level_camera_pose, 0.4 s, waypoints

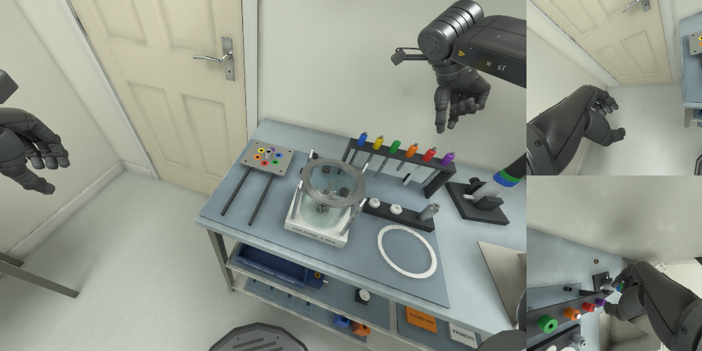R 461 288 437, 15 89 -42, 88 8 47, 20, tips 15 23 125, 15 71 125, 6 44 74, -10 40 66, -22 40 59. L -320 243 218, 0 100 0, 30 0 -95, 39, tips 15 -20 125, 21 -74 126, 4 -74 125, -12 -75 122, -27 -77 109. Base. Head -13 41. Camera 1301, 2 74 67, 100 -3 0
R615572359515589458588508547020t500500500i500500500m500500500r500500500l500500500 L420561304500600500530500405039t500500500i500500500m500500500r500500500l500500500 B500500500 E500500

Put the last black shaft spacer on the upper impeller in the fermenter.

R617574361511582444595508530019m500500499 L420561304500600500529500404040t500501500 E501500
